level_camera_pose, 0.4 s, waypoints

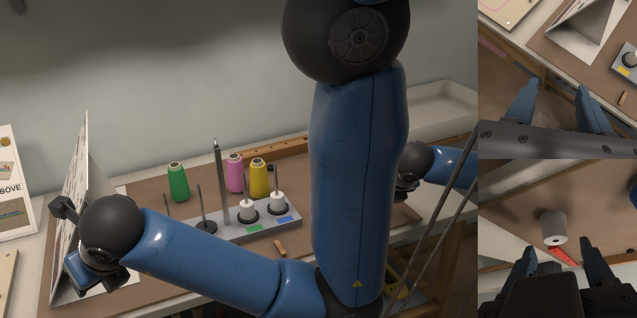R 282 627 842, -6 79 61, -99 0 -10, 62. L -278 482 490, -43 79 45, 72 0 69, 52. Base. Camera 694, -5 51 86, 99 10 0
R571657460494579561401500490062 L430621372457579545572500569052 B500500500

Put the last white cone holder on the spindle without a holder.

R571665461493579561401500489022
